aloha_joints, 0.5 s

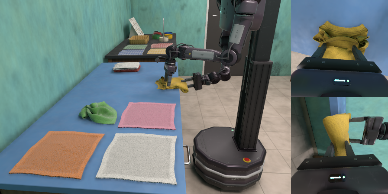R joints -9 4 -72 63 66 12 -63, 357 33 761, 98 16 -15, 14 3 99, 33. L joints 6 2 -32 89 17 -88 28, 465 63 787, 14 4 -99, 22 -98 -1, 85. Torso joints 786. Base. Camera 451 1418 1285, 11 -91 -41, -99 -10 -4
[0.111, 0.041, -0.564, 1.560, 0.294, -1.532, 0.485, 0.77, -0.149, 0.067, -1.261, 1.100, 1.156, 0.217, -1.102, 0.30, 0.786, 0.000, 0.000, 0.000]

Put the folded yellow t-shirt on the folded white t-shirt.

[0.109, 0.039, -0.562, 1.558, 0.293, -1.530, 0.484, 0.77, -0.147, 0.075, -1.264, 1.119, 1.157, 0.215, -1.109, 0.10, 0.786, 0.000, 0.000, 0.000]
